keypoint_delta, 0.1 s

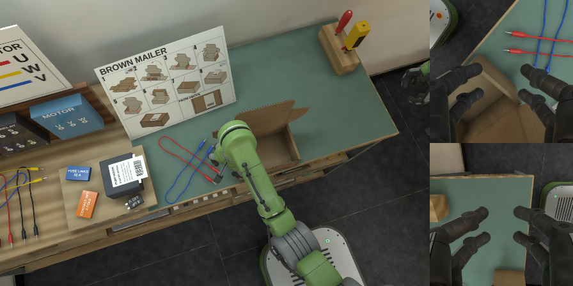R 615 872 455, -2 100 8, 30 9 -95, 30, tips 18 -23 147, 18 23 147, -18 23 146, -18 -23 146. L 41 952 241, -4 100 3, -87 -5 50, 46, tips 18 31 147, 18 -31 146, -18 -31 147, -18 31 147. Base. Camera 1092, 0 95 31, 100 0 0

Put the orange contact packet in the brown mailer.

R501500499498499505501500497t500499500i500501500m500501500r500499500 L501500499504500498496499502t500500500i500500500m500500500r500500500
